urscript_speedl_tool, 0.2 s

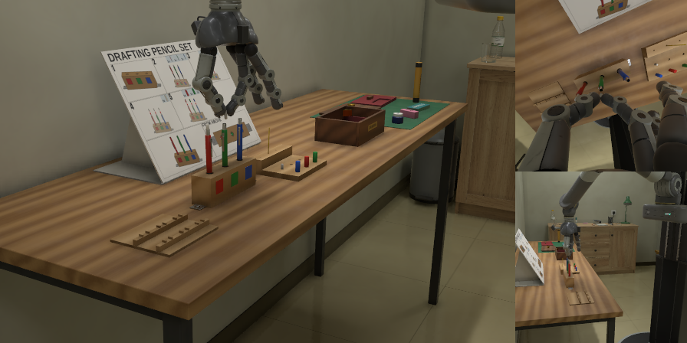R -59 234 1222, 0 100 1, 80 0 60, 1, tips 0 -14 176, 30 101 173, 0 10 178, -30 101 174. Base. Camera 417, 0 29 96, 100 -1 0

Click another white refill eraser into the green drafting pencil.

speedl(in_tool([0.010, -0.003, 0.012, 0.00, 0.00, 0.00]), a=5)
rq_move(254)
set_thumb([0.000, 0.000, 0.000])
set_index([0.000, 0.000, 0.000])
set_middle([0.000, 0.000, 0.000])
set_ring([0.000, 0.000, 0.000])
set_base([0.000, 0.000, 0.00])
